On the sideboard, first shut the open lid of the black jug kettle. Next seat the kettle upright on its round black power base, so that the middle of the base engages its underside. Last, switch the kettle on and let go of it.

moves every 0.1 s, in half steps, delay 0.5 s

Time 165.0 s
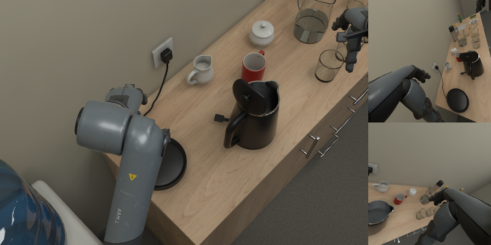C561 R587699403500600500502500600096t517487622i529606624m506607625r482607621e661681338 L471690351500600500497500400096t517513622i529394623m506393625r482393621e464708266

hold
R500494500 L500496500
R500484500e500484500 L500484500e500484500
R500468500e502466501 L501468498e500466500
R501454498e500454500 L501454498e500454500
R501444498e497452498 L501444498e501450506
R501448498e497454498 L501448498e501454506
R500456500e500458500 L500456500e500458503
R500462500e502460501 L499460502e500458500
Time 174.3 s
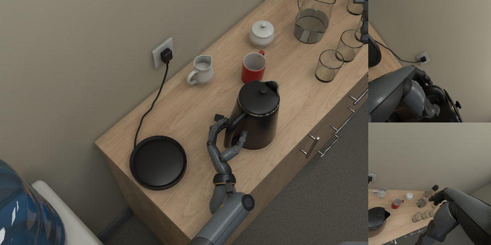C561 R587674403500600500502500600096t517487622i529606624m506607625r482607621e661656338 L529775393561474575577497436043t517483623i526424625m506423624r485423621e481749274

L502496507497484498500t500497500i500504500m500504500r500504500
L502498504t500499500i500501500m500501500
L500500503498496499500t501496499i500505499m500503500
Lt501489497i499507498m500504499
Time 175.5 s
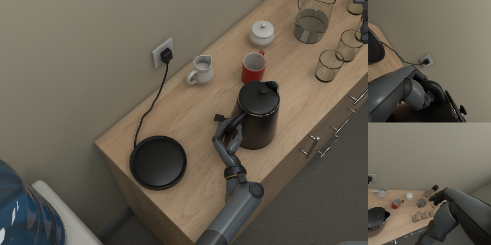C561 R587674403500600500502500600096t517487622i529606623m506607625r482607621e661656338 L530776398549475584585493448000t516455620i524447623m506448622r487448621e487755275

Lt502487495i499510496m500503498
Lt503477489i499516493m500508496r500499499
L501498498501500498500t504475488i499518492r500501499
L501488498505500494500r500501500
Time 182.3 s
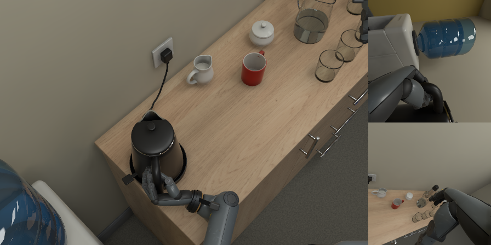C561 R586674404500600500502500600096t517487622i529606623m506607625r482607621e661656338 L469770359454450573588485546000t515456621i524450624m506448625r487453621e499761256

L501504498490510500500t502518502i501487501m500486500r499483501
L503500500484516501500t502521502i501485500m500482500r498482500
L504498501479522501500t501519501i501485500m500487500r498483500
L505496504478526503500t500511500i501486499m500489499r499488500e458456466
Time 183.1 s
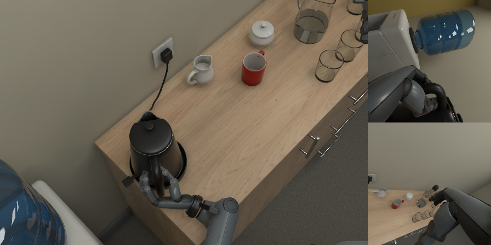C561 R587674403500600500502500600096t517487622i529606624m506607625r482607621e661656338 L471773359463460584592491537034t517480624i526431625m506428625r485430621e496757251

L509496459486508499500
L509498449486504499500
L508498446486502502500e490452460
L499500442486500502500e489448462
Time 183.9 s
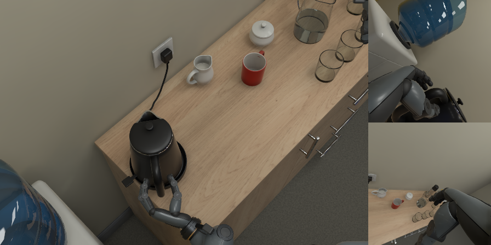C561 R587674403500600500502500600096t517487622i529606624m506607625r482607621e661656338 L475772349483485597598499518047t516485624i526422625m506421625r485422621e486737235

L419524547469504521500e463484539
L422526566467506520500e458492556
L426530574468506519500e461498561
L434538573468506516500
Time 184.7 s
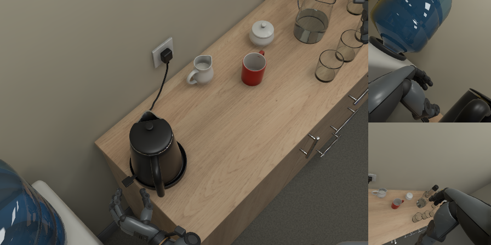C561 R586674403500600500502500600096t517487622i529606624m506607625r482607621e661656338 L451782350484520597596526510047t516485624i526422625m506421625r485422621e475725239

L495514506
hold
L501498498498500499500
L503498500
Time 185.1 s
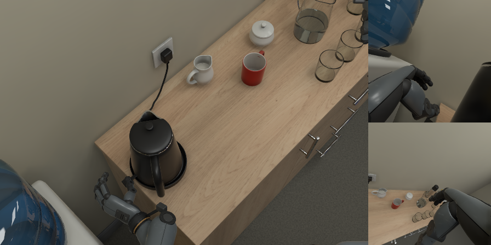C561 R587674403500600500502500600096t517487622i529606624m506607625r482607621e661656338 L441792363485539591593536500047t516485624i526422625m506421625r485422621e471728251

hold
hold
L495512496
L493522492
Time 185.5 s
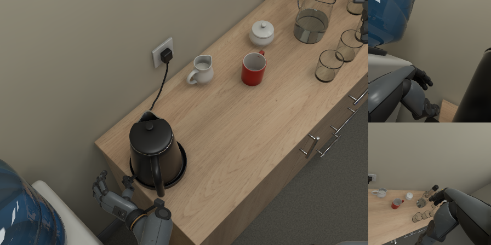C561 R587674403500600500502500600096t517487622i529606623m506607625r482607621e661656338 L440794364486542590593536498047t516485624i526422625m506421625r485422621e471728252

L496524495
L498522499
L500520500
L501518498
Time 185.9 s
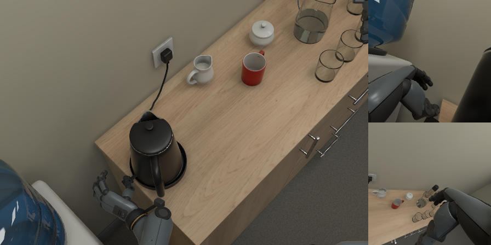C561 R587674403500600500502500600096t517487622i529606624m506607625r482607621e661656338 L440794364486542590593536498047t516485624i526422625m506421625r485422621e471728252

L501514498
hold
hold
hold
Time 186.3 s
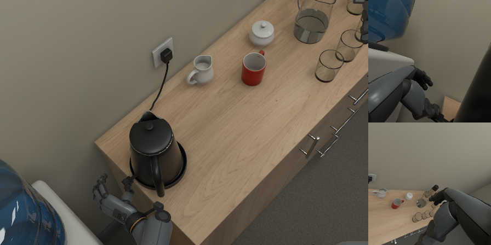C561 R587674403500600500502500600096t517487622i529606623m506607625r482607621e661656338 L439799363486542590593536498046t518484624i526422625m506421625r485422621e472731253

L500478497t499503500i500498500m500498500r500498500
L504458491498498503500t499509500i501492500m500493500r499492500e484464491
L518454476493496512500t500510500i501490500m500490500r499490500e485458483
L529456459490492523500e493462477
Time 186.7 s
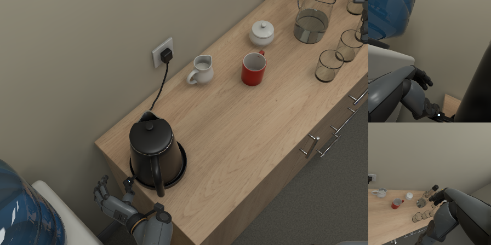C561 R587674403500600500502500600096t517487622i529606623m506607625r482607621e661656338 L440801363486542590593536498046t517485624i526422625m506421625r485422621e473733253

L530454450490490530500
L527450448491488531500
L526450447491488531500
L523446447491490531500
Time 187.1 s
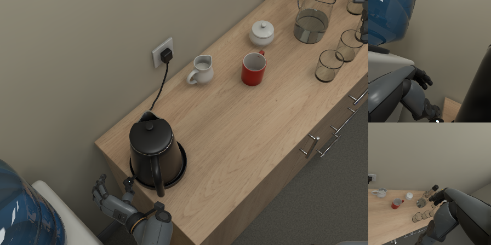C561 R587674403500600500502500600096t517487622i529606623m506607625r482607621e661656338 L441795360483544588592539498060t516492624i527415625m506415625r484415621e471727251

L517448448493490532500
L513454450494490531500e502472481
L509464459495490524500e500476487
L505476474495492516500
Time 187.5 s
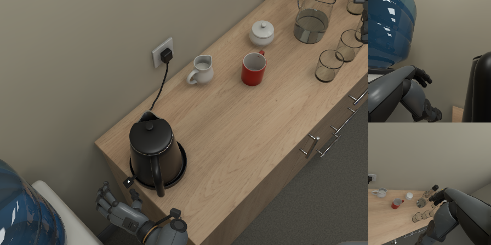C561 R587674403500600500502500600096t517487622i529606623m506607625r482607621e661656338 L447784349466545582581558502067t517495624i527412625m506411625r484411621e471719244

L501488488498496509500
L500496497
hold
hold
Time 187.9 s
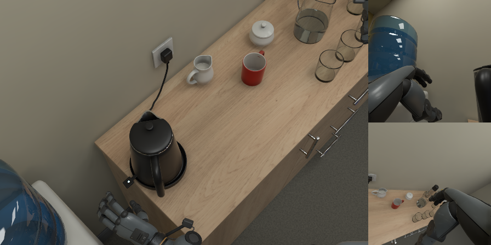C561 R587674403500600500502500600096t517487622i529606624m506607625r482607621e661656338 L449775339452542577568573503067t517495624i527412625m506411625r484411621e471714241

hold
hold
hold
hold
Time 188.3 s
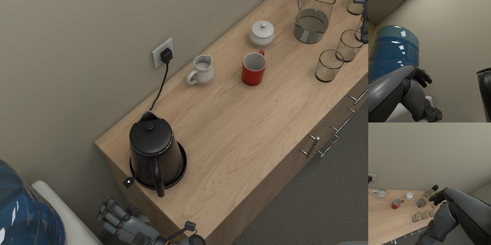C561 R587674403500600500502500600096t517487622i529606623m506607625r482607621e661656338 L449773336448540575564576504067t517495624i527412625m506411625r484411621e471712240

hold
hold
hold
hold
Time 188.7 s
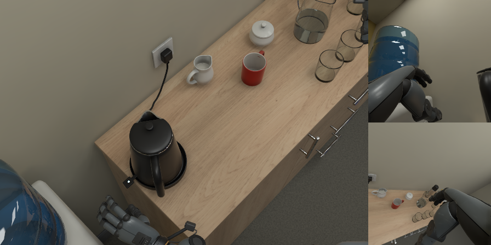C561 R587674403500600500502500600096t517487622i529606624m506607625r482607621e661656338 L449773336448540575564576504067t517495624i527412625m506411625r484411621e471712240

hold
hold
hold
hold
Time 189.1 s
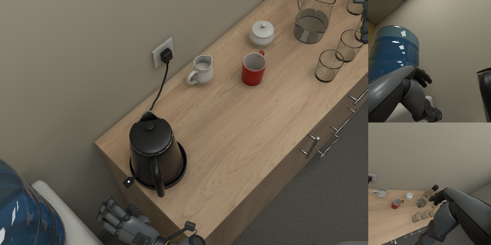C561 R587674403500600500502500600096t517487622i529606623m506607625r482607621e661656338 L449773336448540575564576504067t517495624i527412625m506411625r484411621e471712240

done
